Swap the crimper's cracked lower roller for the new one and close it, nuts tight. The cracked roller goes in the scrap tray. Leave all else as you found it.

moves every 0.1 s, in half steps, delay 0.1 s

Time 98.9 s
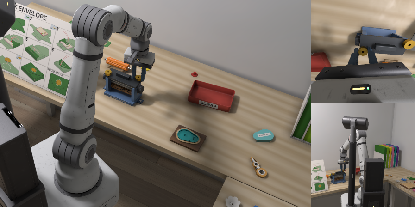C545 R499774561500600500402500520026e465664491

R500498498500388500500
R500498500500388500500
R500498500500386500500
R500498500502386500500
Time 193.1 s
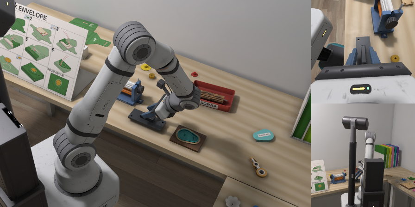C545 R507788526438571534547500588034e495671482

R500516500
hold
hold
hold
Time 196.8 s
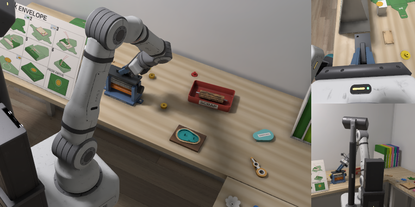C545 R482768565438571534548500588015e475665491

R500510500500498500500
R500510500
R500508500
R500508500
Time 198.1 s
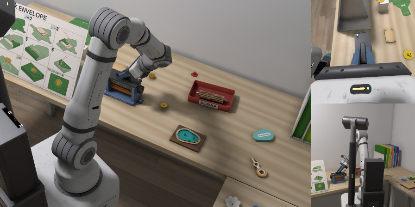C545 R482773565438571533547500588016e477667493

hold
hold
hold
R500492498
R502474498
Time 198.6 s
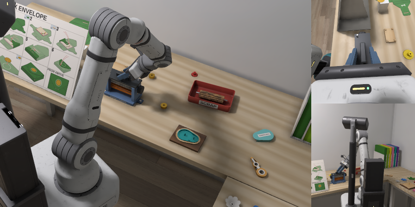C545 R482773565438571533547500588035e477667493

R513460494503496495500
R536456485510484486500
R561464477519466470500
R582476469530442452500
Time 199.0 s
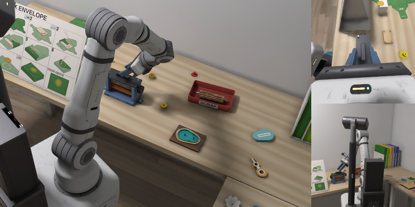C545 R485766564439572532543495590035e475665489

R589490464534422441500
R587504464533410437500
R581514467528404440500
R576522470522400441500
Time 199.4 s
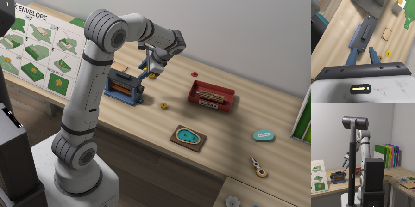C545 R503764557455586524487468594035e475664486

R572534473516398444500
R566548474509394450500
R559564475502394453500
R549582479496398458500
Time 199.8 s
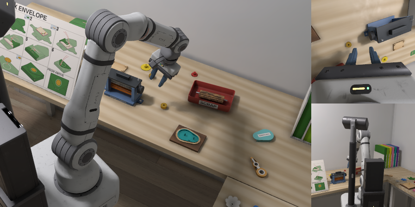C545 R518770551479597511419476553035e476665487

R536588485492416467500
R521582492492446479500
R508560497496472491500
R500528498499490496500
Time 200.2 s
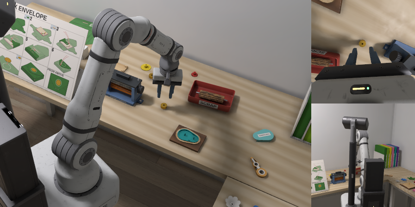C545 R526787548498600500400498498035e480668494

hold
R500500500
R500500500
R500508500
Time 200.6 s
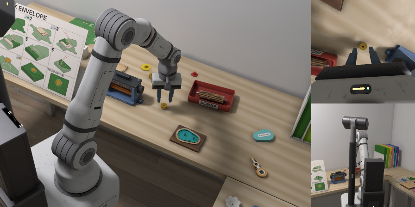C545 R526790547500600500400500494035e481669495

R500524500
R500540500
R500542500
R500530500
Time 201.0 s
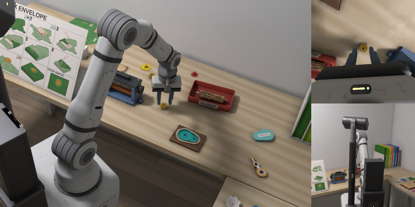C545 R526795548500600500400500494035e483671498

R500514498
R500504498
hold
hold
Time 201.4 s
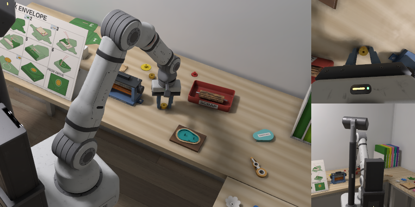C545 R526799547500600500400500494035e485672499

R500500500500500500478
hold
hold
hold
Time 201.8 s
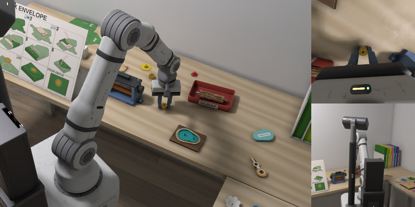C545 R526799547500600500400500494026e485672499

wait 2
R500490500
R500470500500498500500
R498446500500484500500
R494424503500456500500
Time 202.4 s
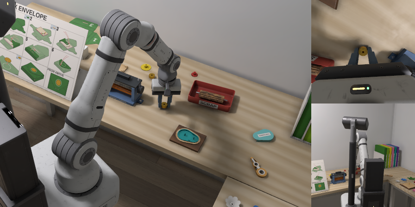C545 R526796547500600500400500493025e484671498

R489416506500428500500
R483420509500406500500
R477432510500394500500
R472442513500390500500
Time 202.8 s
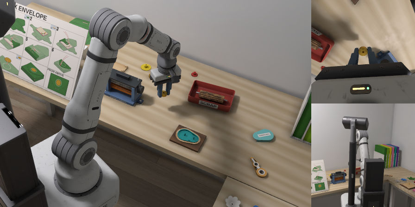C545 R524781548500600500414500450025e477666491

R466452516500390500500
R459462522500390500500
R452470525500390500500
R444478528500390500500
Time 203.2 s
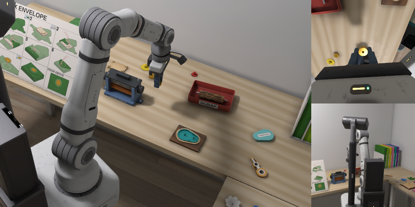C545 R517770552500600500474500403025e471663488

R438488529500398502500
R435500532500414502500
R442510529502438502500
R459518522502466500500
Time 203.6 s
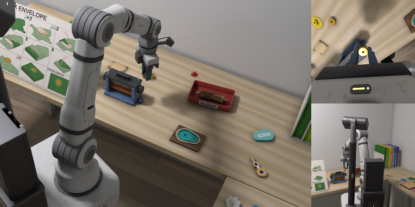C545 R505768558500600500544499410025e466663488

R479518510500486500500
R492512503
hold
hold
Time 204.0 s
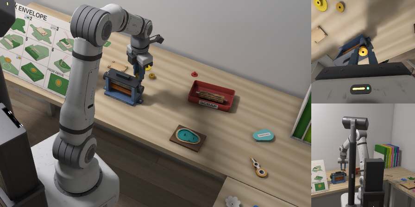C545 R499771561500600500558500419025e465663490

hold
hold
R500504500
R500508500
R500510500
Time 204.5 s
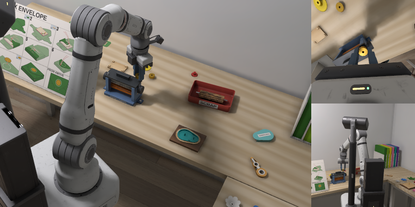C545 R499772561500600500558500419025e465663490

R500508500
R500508500
R500506500
R500504500
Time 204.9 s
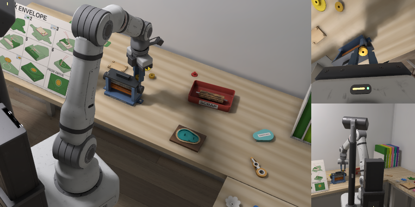C545 R499773561500600500558500419025e465664491

hold
hold
R500502500500546500500
R500502500500592500500
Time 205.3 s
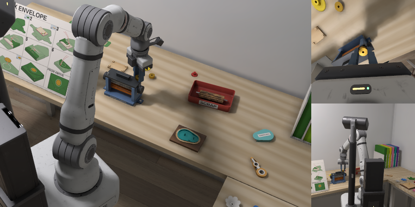C545 R499773561500600500556500417024e465664491

R500502500500614500500
R500502500500614500500
R500502500500614500500
R500502500500614500500
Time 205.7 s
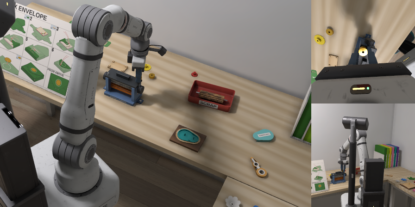C545 R499773561500600500481500402024e465664491

R500502500500616502500
R500502500500616502500
R500502500500614500500
R500502500500614500500
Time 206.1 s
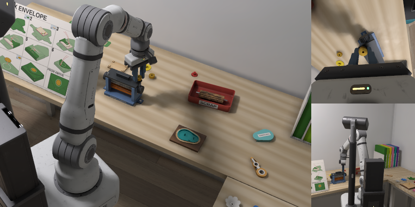C545 R499774561500600500416500446024e465664491

R500502500500616500500
R500502500500616502500
R502502500500614502500
R502502500498614500500
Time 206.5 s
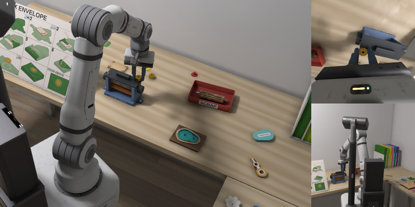C545 R499774561500600501403500524024e465663491

R502502500498616502500
R502502500500616502500
R502502500500614500500
R502502500500614500500
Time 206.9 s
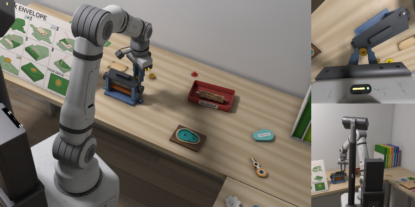C545 R499774561500600500450500587024e465664491

R502502500500616500500
R502502500500616500500
R502502500500614500500
R502502500500614500500
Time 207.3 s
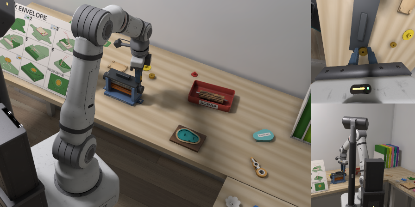C545 R499774561500600500529500596024e465664491

R502502500500616502500
R502502500500616502500
R500502500498614500500
R500502500498606500500
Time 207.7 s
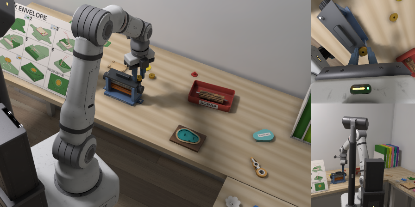C545 R499774561500600501589500545024e465664491

R500502500500570500500
R500502500500530500500
hold
hold
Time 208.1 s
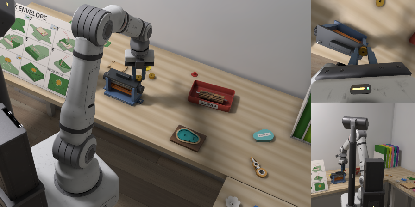C545 R499774561500600500600500505024e465664491

R500500500
hold
hold
hold
R500500500500500500511
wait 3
R500500500500496500500
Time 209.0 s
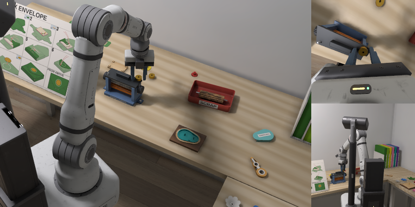C545 R499774561500600500600500505035e465664491

R500500500500464500500
R500502500500420500500
R500502498500394500500
R500500498500388500500
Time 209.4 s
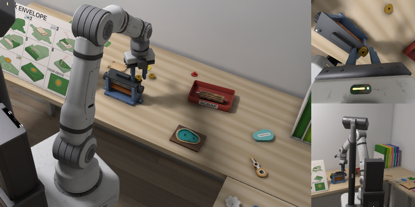C545 R499774561500600500591500541035e465664491

R500498500500386500500
R500498500500386500500
R500500500500386500500
R500500500500386500500
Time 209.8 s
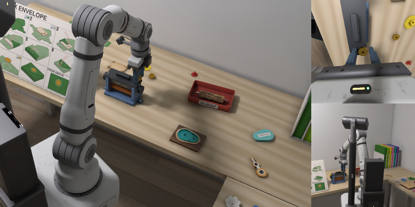C545 R499774561500600500534500594035e466664491

R500500500500386500500
R500500500500386500500
R500498500500386500500
R500498500500386500500
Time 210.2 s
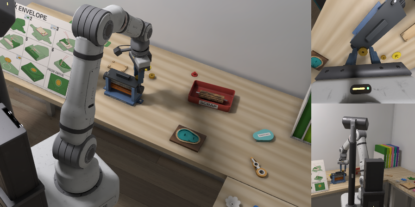C545 R499774561500600500455500589035e466664491

R500500500500388500500
R500500500502388500500
R500500500502386500500
R500498498500386500500
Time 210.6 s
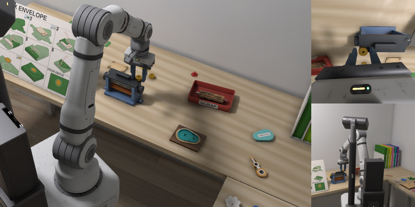C545 R499774561500600501404500529035e466664491

R500500498500386500500
R500500500500386500500
R500500500500386500500
R500500500502386498500
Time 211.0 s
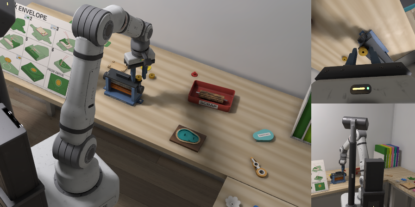C545 R499774561500600500413500450035e466664491

R500500500502386500500
R500498500500386500500
R500498500500388500500
R500500500502388500500
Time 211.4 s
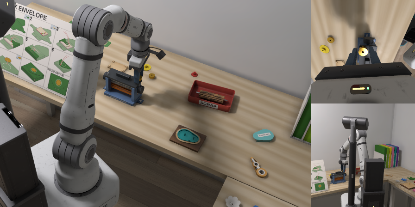C545 R499774561500600500477500403035e466664491

R500500500502386500500
R502500500500388498500
R500500500500422498500
R500498500500466500500
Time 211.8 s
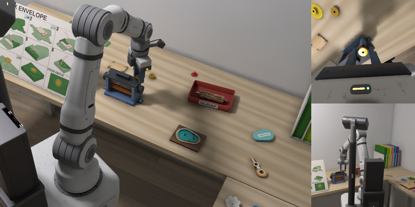C545 R499774561500600500552500415035e466664491

hold
R500500500
R500500500500502500478
hold
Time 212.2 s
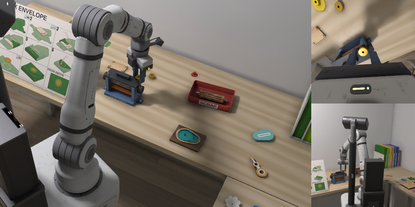C545 R499774561500600500558500418035e466664491

R500500500
hold
R500500498500502500500
R500500498500536500500
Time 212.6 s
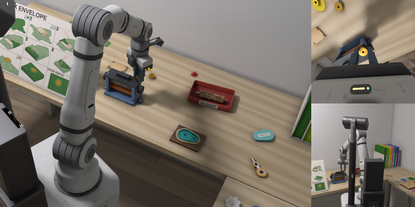C545 R499774561500600500557500418026e466664491

R500500498500580500500
R500500498500606500500
R500500500500612500500
R500500500500614500500
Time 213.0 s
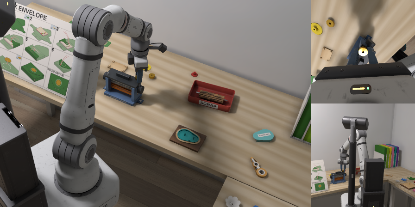C545 R499774561500600500505500400025e466664491

R498500500500614500500
R498500500500614500500
R498500500500614500500
R498500500500614502500
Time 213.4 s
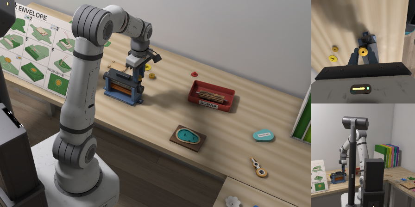C545 R499774561500600500431500428025e465664491

R500500500500614502500
R500500500500614500500
R500500502498614500500
R500500502500614502500
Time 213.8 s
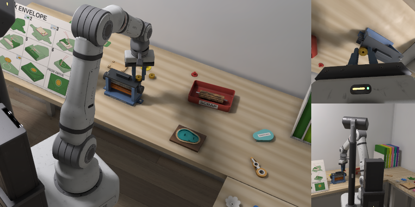C545 R499774561500600500400500500025e465663491

R500500502500614500500
R500500502500614500500
R500500502500614500500
R502500502500614500500
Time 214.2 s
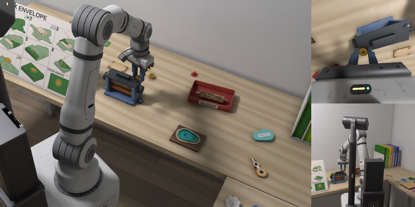C545 R499774561500600500431500573025e465664491

R502500500500612500500
R502500500500612500500
R502500500500614500500
R502500500500614500500
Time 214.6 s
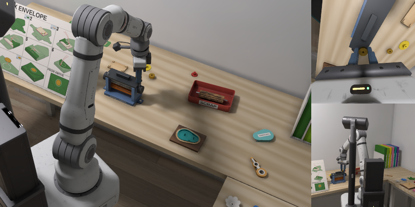C545 R499774561500600500505500600025e465664491

R502500500500614500500
R502502500500614500500
R502502500500614500500
R502502498500614500500
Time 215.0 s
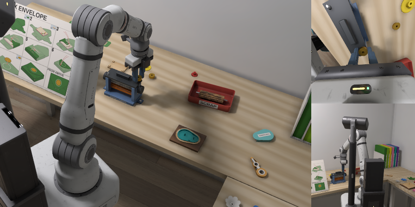C545 R499774561500600500576500565025e465664491

R502502498500610500500
R502502498498578502500
hold
R500500498500508500500
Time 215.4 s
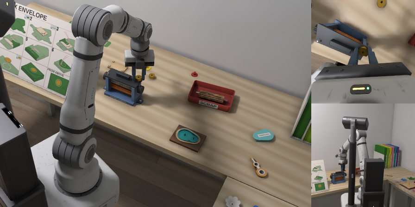C545 R499774561500600500600500506025e466664491

hold
hold
R500500498500498500510
hold
hold
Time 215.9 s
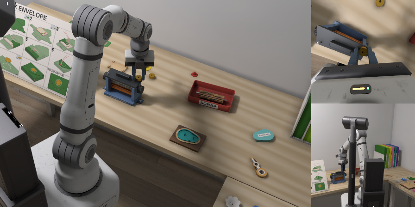C545 R499774561500600501600500505025e465664491

R500500498498500500500
hold
hold
R500500500500496500500
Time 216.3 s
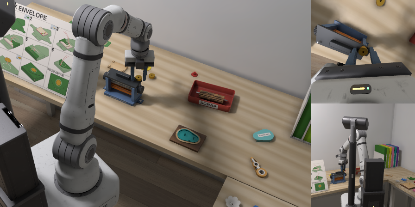C545 R499774561500600500600500505035e466664491

R500500500500464500500
R500500500502422500500
R500500500502394500500
R500500500500386500500
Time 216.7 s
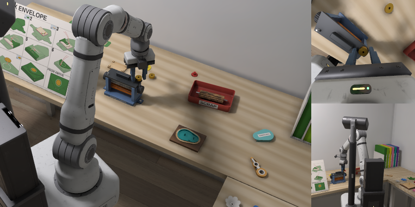C545 R499774561500600500591500540035e466664491

R500500500500386500500
R500500500500386500500
R500498500502386500500
R500498500500386500500
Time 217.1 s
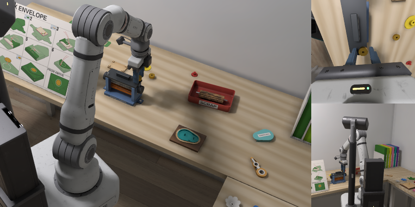C545 R499774561500600500533500594035e466664491

R500500500500388500500
R500500500500386500500
R500500500502386500500
R500500500502386500500
